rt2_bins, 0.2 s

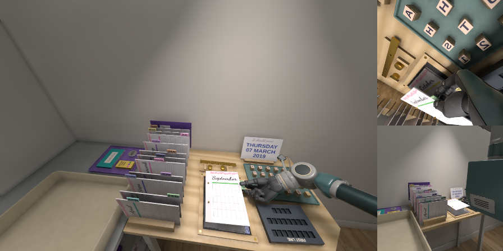R 453 -233 72, 11 99 -4, -3 -4 -100, 0, tips 14 41 124, 23 53 125, 6 54 126, -10 43 56, -22 42 51. Base. Camera 141 -5 581, 84 0 -55, 0 -100 0

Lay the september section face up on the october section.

0 128 129 120 97 132 128 254 128 128 128 128 128 128 128 128 128 128 128 128 128 128 128 128 128 128
